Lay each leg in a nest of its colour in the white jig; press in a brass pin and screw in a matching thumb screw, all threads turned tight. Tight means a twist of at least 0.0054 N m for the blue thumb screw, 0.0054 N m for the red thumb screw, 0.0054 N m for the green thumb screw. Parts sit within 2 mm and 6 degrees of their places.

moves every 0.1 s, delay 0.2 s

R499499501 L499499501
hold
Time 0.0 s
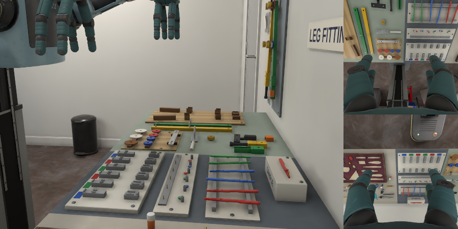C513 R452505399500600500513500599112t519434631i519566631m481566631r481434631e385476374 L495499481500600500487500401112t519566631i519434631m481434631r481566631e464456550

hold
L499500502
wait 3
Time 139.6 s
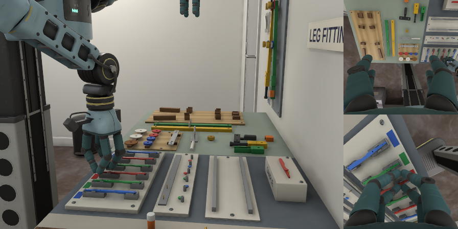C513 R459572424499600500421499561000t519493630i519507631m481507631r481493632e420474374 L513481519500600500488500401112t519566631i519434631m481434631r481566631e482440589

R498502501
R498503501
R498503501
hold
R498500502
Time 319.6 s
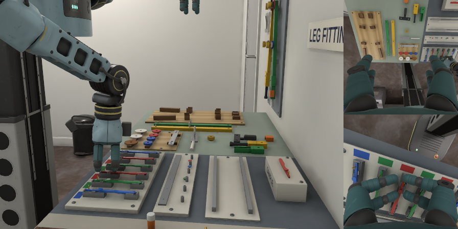C513 R459578425492600497460499592007t519488609i519512609m481512609r481488609e425481377 L512479519500600500488500401112t519566631i519434631m481434631r481566631e483438588

R502500498499473500500
hold
hold
hold
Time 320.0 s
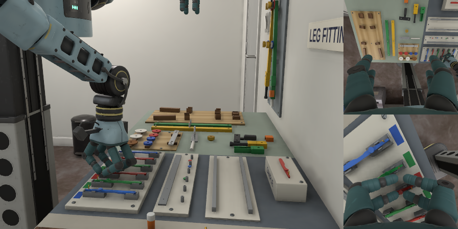C513 R461578423495600493418500558007t519488609i519512609m481512609r481488609e426481377 L513479519500600500488500401112t519566631i519434631m481434631r481566631e483438588

hold
Rt500505500i500495500m500495500r500505500
R499499500
R499499500501500500500t500505500i500495500m500495500r500505500
R499499501501504500500t500504500i500495500m500495500r500505500
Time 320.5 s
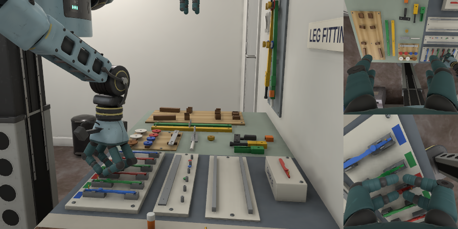C513 R461578423495600493418500557001t519492609i519509609m481509609r481491609e426481377 L513479519500600500488500401112t519566631i519434631m481434631r481566631e483438588

R497500503500524500500t500501499i500498499m500498499r500502499
R494500506500548500500i500498498m500498498r500502498
R494500509500565500500
R494500511500572500500t500501499
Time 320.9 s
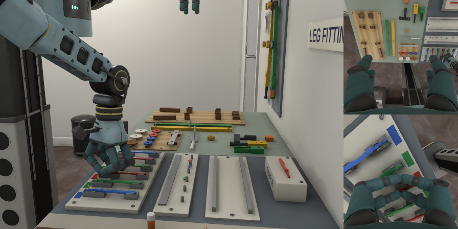C513 R460578424493600495433500574000t519493609i519507609m481508610r481492610e425481377 L512479519500600500488500401112t519566631i519434631m481434631r481566631e483438588

R497500512500574500500
R499500513500575500500
R502500513500575500500e499503501
R504500512500575500500e499503501
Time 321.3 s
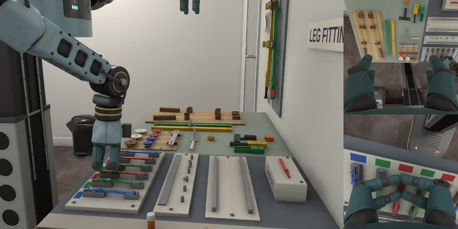C513 R459578428492600501512500599000t519493609i519506609m481508609r481492609e424483377 L513479519500600500488500401112t519566631i519434631m481434631r481566631e483438588

R507499510501575500500e498502501
R508499508501571500500e497502500
R506499505501551500500t500499500i500500499m500500499r500500499
Rt500497500i500503500m500502500r500498500
